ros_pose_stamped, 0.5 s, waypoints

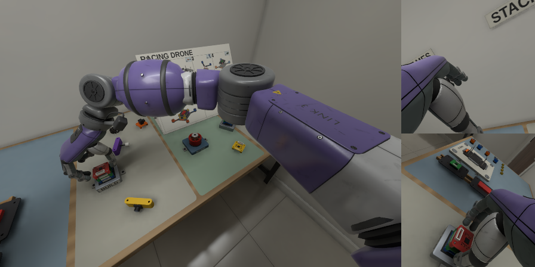R 475 182 57, 0 1 -100, -31 95 1, 48, tips 15 12 124, 24 75 125, 7 74 126, -10 41 59. L 538 321 371, 46 13 -88, -74 -49 -47, 96, tips 15 12 123, 21 -106 124, 4 -106 125, -13 -107 122. Base. Head -18 43. Camera 194 -26 383, 70 -23 -68, -31 -95 0
right_pose: {position: {x: 0.4745, y: 0.1823, z: 0.0573}, orientation: {x: 0.155, y: -0.988, z: -0.007, w: 0.001}}
right_gripper: {position: 0.0477}
right_thumb: {thumb_x: 0.0147, thumb_y: 0.0120, thumb_z: 0.1244}
right_index: {index_x: 0.0236, index_y: 0.0753, index_z: 0.1253}
right_middle: {middle_x: 0.0066, middle_y: 0.0741, middle_z: 0.1259}
right_ring: {ring_x: -0.0101, ring_y: 0.0412, ring_z: 0.0594}
left_pose: {position: {x: 0.5379, y: 0.3213, z: 0.3712}, orientation: {x: -0.844, y: 0.474, z: -0.176, w: 0.177}}
left_gripper: {position: 0.0960}
left_thumb: {thumb_x: 0.0150, thumb_y: 0.0120, thumb_z: 0.1231}
left_index: {index_x: 0.0211, index_y: -0.1057, index_z: 0.1242}
left_middle: {middle_x: 0.0040, middle_y: -0.1062, middle_z: 0.1253}
left_ring: {ring_x: -0.0126, ring_y: -0.1069, ring_z: 0.1215}
base: {forward: 0.0000, left: 0.0000, turn_left: 0.000}
head: {pan: -0.314, tilt: 0.751}

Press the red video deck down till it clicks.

right_pose: {position: {x: 0.4742, y: 0.1829, z: 0.0690}, orientation: {x: 0.155, y: -0.988, z: -0.007, w: 0.001}}
right_gripper: {position: 0.0499}
right_thumb: {thumb_x: 0.0152, thumb_y: 0.0137, thumb_z: 0.1244}
right_index: {index_x: 0.0235, index_y: 0.0785, index_z: 0.1252}
right_middle: {middle_x: 0.0066, middle_y: 0.0798, middle_z: 0.1254}
right_ring: {ring_x: -0.0100, ring_y: 0.0402, ring_z: 0.0656}
head: {pan: -0.312, tilt: 0.750}
